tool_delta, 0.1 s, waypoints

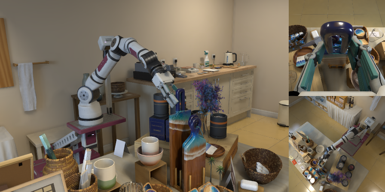R 135 262 1022, 47 67 -57, -77 0 -63, 46. Camera 649, -1 23 97, 100 3 0

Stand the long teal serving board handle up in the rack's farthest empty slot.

R500500499500500500520
